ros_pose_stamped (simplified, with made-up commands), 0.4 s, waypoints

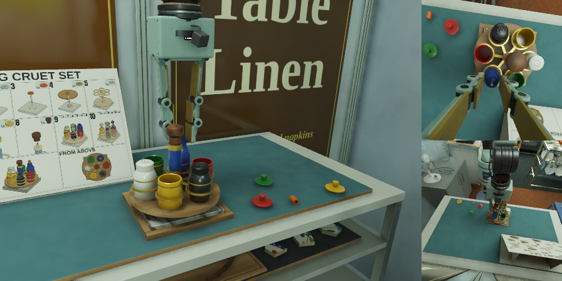R 824 176 165, 0 0 -100, 0 100 0, 36. Camera 174 451 381, 83 -45 -32, -47 -88 3
pose: {position: {x: 0.8241, y: 0.1764, z: 0.1648}, orientation: {x: 0.001, y: -1.000, z: 0.000, w: 0.002}}
gripper: {position: 0.0361}

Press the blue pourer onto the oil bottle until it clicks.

pose: {position: {x: 0.8241, y: 0.1764, z: 0.1647}, orientation: {x: 0.001, y: -1.000, z: 0.000, w: 0.003}}
gripper: {position: 0.0242}
